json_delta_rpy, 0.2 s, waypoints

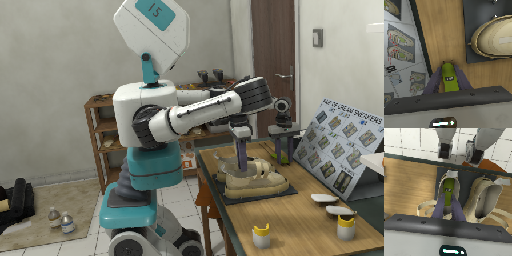R 360 -65 127, 3 0 -100, -1 100 0, 19. L 609 149 31, 0 1 -100, -100 -1 0, 41. Base. Camera 83 -1161 635, 9 95 -29, 99 -12 -10

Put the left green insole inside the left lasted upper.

{"right": {"position": {"x": -2.2, "y": -0.4, "z": -23.9}, "rotation": {"roll": 0.1, "pitch": 1.7, "yaw": 0.0}, "grip": 0.03}, "left": {"position": {"x": -0.2, "y": 0.0, "z": -0.2}, "grip": 0.31}, "base": {"forward": -0.1, "left": 0.0, "turn_left": 0.0}}
